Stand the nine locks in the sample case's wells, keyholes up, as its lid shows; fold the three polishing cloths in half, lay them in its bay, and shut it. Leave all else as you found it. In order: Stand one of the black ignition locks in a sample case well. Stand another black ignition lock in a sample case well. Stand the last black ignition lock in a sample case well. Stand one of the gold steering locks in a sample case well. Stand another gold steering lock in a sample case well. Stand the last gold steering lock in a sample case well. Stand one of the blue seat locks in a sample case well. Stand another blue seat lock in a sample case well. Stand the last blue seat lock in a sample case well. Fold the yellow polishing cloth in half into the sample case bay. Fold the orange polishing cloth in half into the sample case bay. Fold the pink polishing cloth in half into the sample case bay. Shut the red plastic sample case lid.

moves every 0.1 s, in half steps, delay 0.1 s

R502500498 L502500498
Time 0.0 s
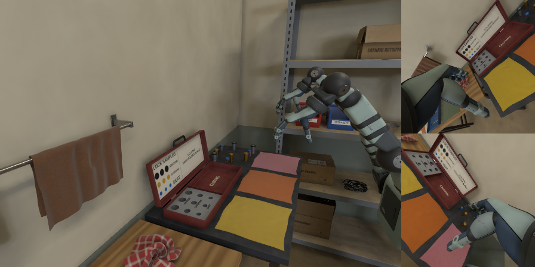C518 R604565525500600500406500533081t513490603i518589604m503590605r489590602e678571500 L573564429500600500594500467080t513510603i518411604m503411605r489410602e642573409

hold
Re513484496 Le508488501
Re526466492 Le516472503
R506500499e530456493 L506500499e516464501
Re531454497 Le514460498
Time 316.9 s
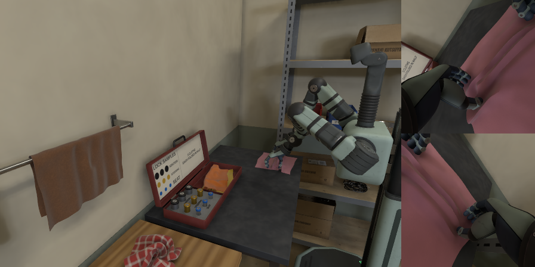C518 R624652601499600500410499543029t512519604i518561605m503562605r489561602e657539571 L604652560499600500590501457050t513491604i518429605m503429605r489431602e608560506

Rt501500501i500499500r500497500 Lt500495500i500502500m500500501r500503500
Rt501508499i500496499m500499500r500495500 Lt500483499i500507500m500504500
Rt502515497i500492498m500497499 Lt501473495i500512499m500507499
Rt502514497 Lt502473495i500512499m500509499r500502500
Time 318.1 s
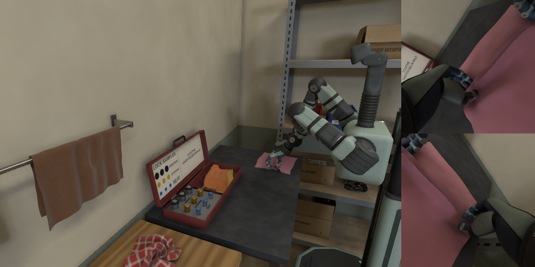C518 R624652600499600500410499543013t513530603i518555605m503557605r489552602e657539571 L604652560499600501590501457018t513472603i518443605m503439605r489444602e608560506

Lm500501500r500502500
Lm500502500
Lt500504501
Rt500496502m500500501 Lm500501500
Lt500505501
hold
Rm500499500r500499500
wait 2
Rr500499500
hold
Rt499495501r500501500
Rt499490501i500505501m500505500r500508500 L503502496
R503498496t499484501i500511501m500510500r500514500 L503498496
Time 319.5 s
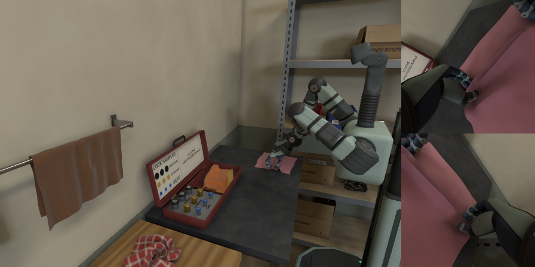C518 R624652600499600500410499543014t513529604i518555605m503556605r489550602e657539571 L604652560499600501590501457019t513473603i518442605m503440605r489446602e608560506

R505496497t499481501i500513500m500512500r500517500 L503496496
R502492498t500483500 L503492496
R500486498t500487500 L500486498
R500484498t501491499 L500484498
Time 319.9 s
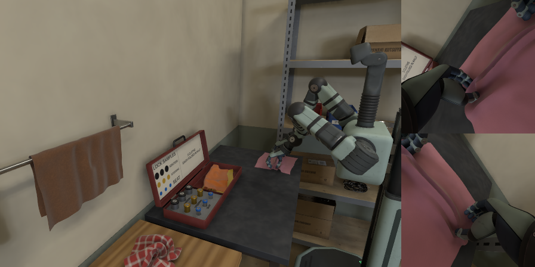C518 R624651600499600500410499543041t512513605i518567605m503567605r489567602e658539571 L604651560499600500590501457023t513477604i518442605m503441605r489446602e608560506

R500486498t500499500 L501484496t500505500i500497500m500498500r500492500
R500486498t500503500 L500486498t500509500i500493500m500495500r500489500
R500488498 L500490498t500512500i500490500m500492500r500488500
R500490498 L500492498m500492500r500490500
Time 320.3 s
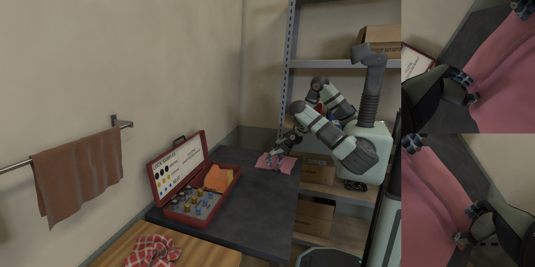C518 R624648600499600500410499543049t513507604i518569605m503568605r489569602e659536569 L604648560499600500590501457029t513481604i518440605m503439605r489441602e608558505

L500494498r500494500
R500496498
hold
L503498496
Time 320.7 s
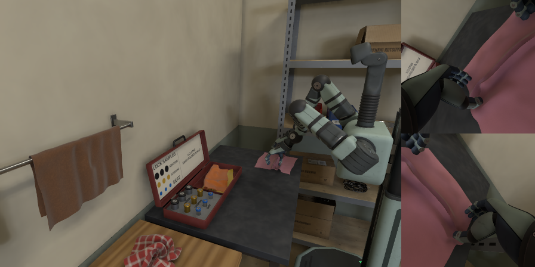C518 R624647600499600500410499543047t513509604i518569605m503568605r489569602e660536568 L604647560499600500590501457045t513489604i518432605m503431605r489431602e608557504

hold
L500498498
R503498496t500503500i500497500m500497500r500497500
Rt500505500i500495500m500495500r500495500
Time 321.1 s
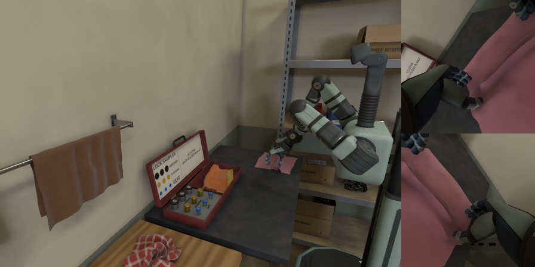C518 R624647600499600500410499543046t513510604i518569605m503568605r489569602e660536568 L604647560499600500590501457045t513490604i518432605m503431605r489431602e608557504

R505500497t500505500i500495500
R507500495t500505500i500495500m500495500r500495500
R509502493t500504500i500496500m500496500r500496500
R509502493t500504500i500496500
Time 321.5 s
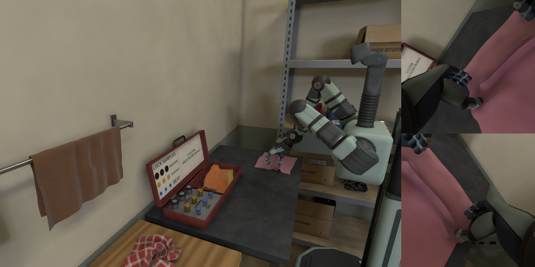C518 R625647600499600500410499543035t513515604i518563605m503563605r489563602e660536568 L604647560499600500590501457045t513490604i518432605m503431605r489431602e608557504

R511502494t500503500i500498500m500499500
R509504493t500499500i500500501m500499500
R507508495t500501500i500499500
R505510495t500509498i500495499m500497499
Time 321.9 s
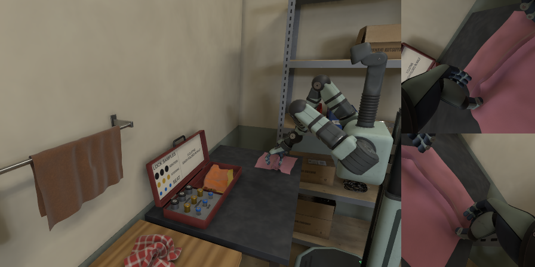C518 R627649599499600500410499543031t513517604i518561606m503560605r489561602e661536569 L604647560499600500590501457045t513490604i518432605m503431605r489431602e608557504

R503510496t500501500i500499500m500500501
R500510498i500501500m500501500
R500508498
R500504498
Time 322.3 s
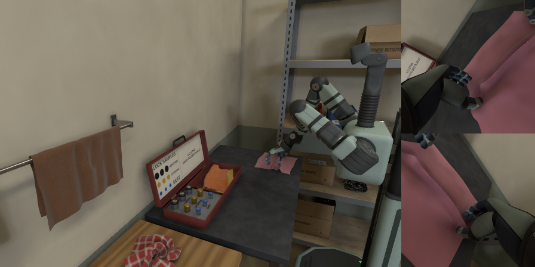C518 R627651599499600500410499543028t513519604i518559605m503560605r489561602e660537571 L604647560499600500590501457045t513490604i518432605m503431605r489431602e608557504

R500504498
hold
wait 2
Rt500503500i500497500m500497500r500496500
Rt500505500i500495500m500496500r500494500
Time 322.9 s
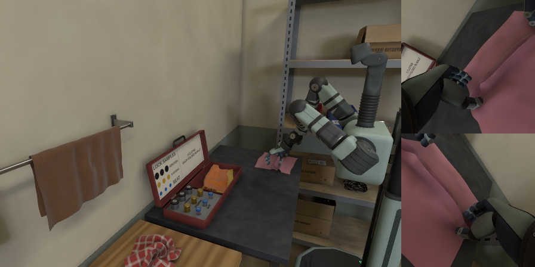C518 R627652599499600500410499543029t513518604i518560605m503561605r489561602e659538572 L604647560499600500590501457045t513490604i518432605m503431605r489431602e608557504

Rm500495500
R500500498t500505500i500495500m500495500r500494500
Rt500505500i500495500m500495500r500494500
Ri500495500m500495500r500494500
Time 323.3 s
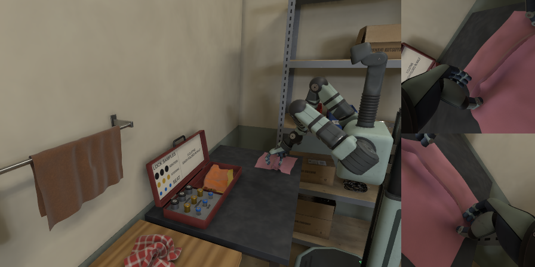C518 R627652599499600500410499543021t513521605i518555605m503556605r489555602e659538572 L604647560499600500590501457045t513490604i518432605m503431605r489431602e608557504

Rt500506500i500495500m500495500r500494500
Rt500507499i500495500m500495500r500494500
Rt500506499i500495500m500495500r500494500
Rt500502499i500494500m500495500r500494500
